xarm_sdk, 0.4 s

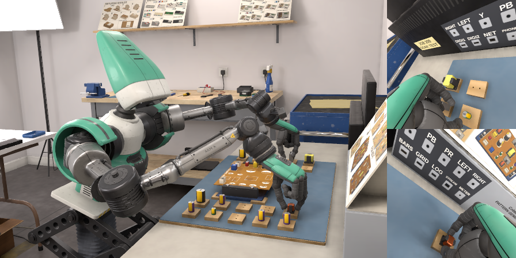R 702 -190 886, 3 0 -100, 100 -1 3, 8, tips 15 30 124, 15 63 126, 7 43 74, -10 40 66, -22 39 59. L 638 201 907, 2 3 -100, -70 -71 -4, 13, tips 15 -27 124, 15 -67 126, 6 -43 74, -10 -40 66, -22 -39 60. Base. Camera 834 -1153 1282, -37 91 -20, 93 37 -3
right.set_servo_cartesian([702.4, -189.8, 886.3, 178.2, 0.0, 89.5])
right.set_gripper_position(75)
right.move_thumb(15.0, 29.7, 124.3)
right.move_index(15.1, 63.3, 125.6)
right.move_middle(6.6, 43.1, 74.1)
right.move_ring(-10.2, 40.2, 65.9)
right.move_little(-21.7, 39.4, 59.2)
left.set_servo_cartesian([637.7, 200.9, 906.7, -177.8, 0.1, -44.3])
left.set_gripper_position(111)
left.move_thumb(14.8, -27.3, 124.1)
left.move_index(14.9, -66.6, 125.9)
left.move_middle(6.3, -43.1, 73.8)
left.move_ring(-9.9, -40.4, 66.0)
left.move_little(-21.5, -38.9, 59.9)
base.move(0.0, 0.0, 0.0)

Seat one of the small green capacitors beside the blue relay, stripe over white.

right.set_servo_cartesian([702.1, -189.9, 887.1, 178.1, -0.1, 89.5])
right.set_gripper_position(0)
right.move_thumb(16.0, 35.7, 123.6)
right.move_index(16.5, 55.1, 124.2)
right.move_middle(6.5, 43.3, 73.6)
right.move_ring(-10.3, 40.3, 65.7)
right.move_little(-20.9, 39.3, 58.4)
left.set_servo_cartesian([640.5, 189.0, 888.5, -177.8, 0.0, -44.3])
left.move_thumb(14.7, -27.1, 124.1)
left.move_index(14.8, -65.9, 125.8)
left.move_middle(6.2, -43.2, 74.1)
left.move_ring(-9.9, -40.4, 66.1)
left.move_little(-21.2, -39.0, 59.2)
base.move(0.1, 0.0, 0.0)
